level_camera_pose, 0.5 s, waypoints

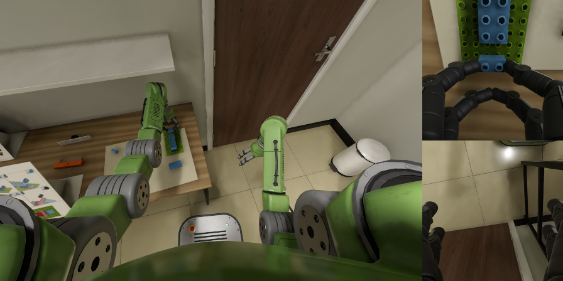R 214 680 305, 0 100 0, -100 0 -9, 126, tips 18 -74 147, 18 74 147, -18 74 147, -18 -74 147. L -241 719 527, -1 100 -1, -96 -1 -27, 24, tips 19 19 146, 18 -21 146, -18 -5 140, -18 5 141. Base. Camera 782, 0 86 52, 100 0 0
R553670326500600500400500491126t500500500i500500500m500500500r500500500 L440680382499600499404499473024t500500500i500500500m500500500r500500500 B500500500

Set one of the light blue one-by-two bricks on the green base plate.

L439684382499600500404499472010t500467483i501546472m500526483r500473482
